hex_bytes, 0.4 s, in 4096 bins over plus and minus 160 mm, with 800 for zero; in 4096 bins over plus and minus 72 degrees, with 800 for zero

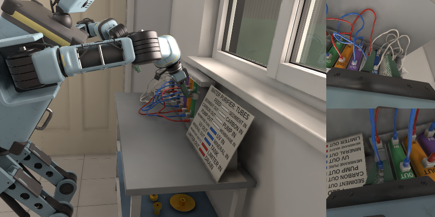R 134 348 1148, 48 87 10, -21 1 98, 13. L -110 300 1379, 47 86 19, -38 1 93, 28. Base. Camera 524, 3 35 94, 100 -8 0

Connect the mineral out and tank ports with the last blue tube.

6F6802883800800800FFF800800800800800800BEA800800800
